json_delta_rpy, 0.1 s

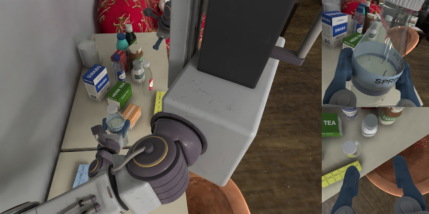R 346 -324 1036, 45 -15 -88, 24 -93 28, 50. L 304 48 935, 41 -91 -8, -91 -41 1, 62. Base. Camera -40 362 1536, 31 -57 -76, -88 -48 0

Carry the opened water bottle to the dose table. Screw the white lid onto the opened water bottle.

{"left": {"position": {"x": -4.8, "y": 13.9, "z": -14.0}, "grip": 0.74}}
